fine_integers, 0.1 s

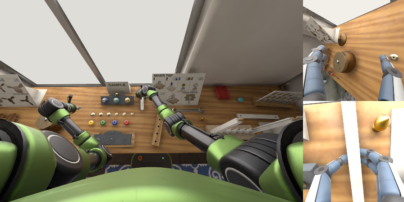R 669 94 22, 31 1 -95, 4 -100 0, 22, tips 0 -19 144, 12 20 146, -12 20 146. L 482 591 225, 46 63 -63, 7 -73 -68, 126, tips 0 75 145, 12 -74 147, -12 -74 147. Base. Head 0 60. Camera 152 2 910, 47 0 -88, 0 -100 0
66920,9366,2193,-30967,-609,-4881,2168,0,-1859,14406,1151,2017,14640,-1152,2022,14600,48165,59075,22465,-23247,1397,-5951,12610,0,7517,14544,1151,-7408,14653,-1152,-7408,14653,0,0,0,20,10476

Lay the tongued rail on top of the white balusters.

66541,9295,3542,-31032,-594,-4812,723,0,694,13214,1151,-86,13782,-1152,-170,13704,48160,59048,22479,-23233,1397,-5953,12610,0,7519,14542,1151,-7410,14652,-1152,-7410,14652,-1,-3,-1,22,10476
